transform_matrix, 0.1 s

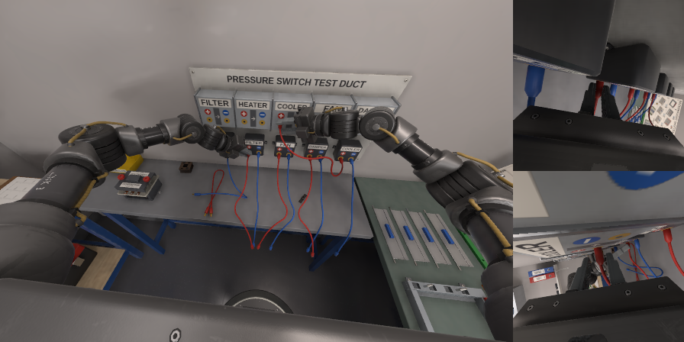R 659 -30 1176, 44 81 -38, 0 -43 -90, 28. L 681 105 1011, 41 -58 -70, 0 -77 63, 12. Base. Head 6 49. Camera 119 9 1533, 66 7 -75, 10 -100 0
right matrix: 0.897 0.002 0.443 0.659 -0.400 -0.426 0.812 -0.030 0.190 -0.905 -0.381 1.176; gripper: 0.028
left matrix: 0.910 -0.002 0.414 0.681 0.261 -0.773 -0.579 0.105 0.321 0.635 -0.703 1.011; gripper: 0.012
base: 0.000 0.000 0.000
head: 0.099 0.850

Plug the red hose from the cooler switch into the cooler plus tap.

right matrix: 0.898 -0.004 0.440 0.666 -0.400 -0.426 0.812 -0.031 0.184 -0.905 -0.384 1.172
left matrix: 0.891 -0.002 0.454 0.685 0.290 -0.767 -0.572 0.104 0.349 0.642 -0.683 1.012; gripper: 0.000
base: 0.001 0.000 -0.001
